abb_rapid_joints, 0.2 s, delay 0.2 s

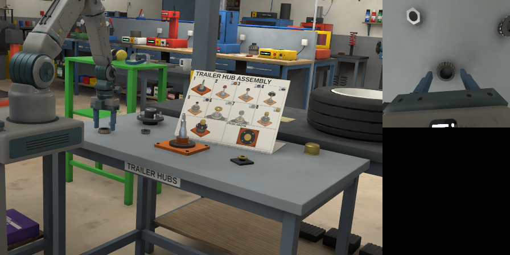R joints -12 36 -2 126 4 18 -4, 452 71 846, 0 0 -100, 19 -98 0, 69. Torso joints 554. Base. Camera -862 -1286 1290, 80 56 -22, 59 -81 6
MoveAbsJ [-12.5,35.8,-2.4,126.1,3.9,17.9,-4.0], vmax, fine, tool0;
g_MoveTo 69.0;
Set_torso [553.8];
Set_base [0.0,0.0,0.0];

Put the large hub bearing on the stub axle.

MoveAbsJ [-12.3,37.5,-2.2,125.9,4.0,16.4,-4.0], vmax, fine, tool0;
g_MoveTo 68.9;
